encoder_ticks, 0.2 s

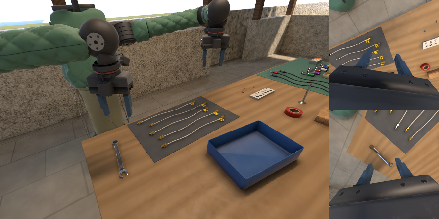R joints 96 28 -88 96 -85 94 -77, 792 -8 968, 0 0 -100, 57 82 0, 63. L joints 117 72 -109 111 100 -94 7, 680 469 1000, 0 0 -100, 51 86 0, 63. Torso joints 544. Camera 1228 -64 1232, -75 37 -54, 47 88 -5
3137,2362,1045,3138,1081,3114,1175,63,3380,2863,813,3312,3183,981,2132,63,544

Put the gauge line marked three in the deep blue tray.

3131,2354,1039,3175,1077,3103,1327,51,3363,2864,813,3335,3177,1003,2052,51,544
